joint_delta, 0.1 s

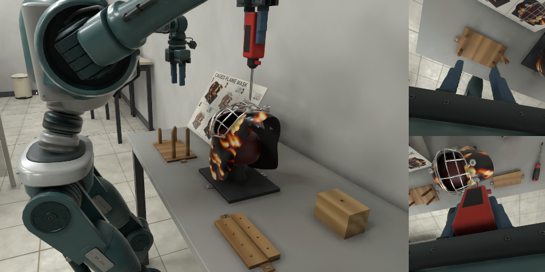R joints 122 32 -93 91 117 -103 55, 436 -131 452, 1 0 -100, 11 -99 1, 42. L joints 115 75 -109 128 -82 90 -111, 345 300 271, 1 0 -100, 30 -95 0, 46. Torso joints 403. Base. Camera 66 -847 489, 30 89 -35, 95 -32 2

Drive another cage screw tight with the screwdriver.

R489505497520490515510490 L500500500501500500500500 B500500500
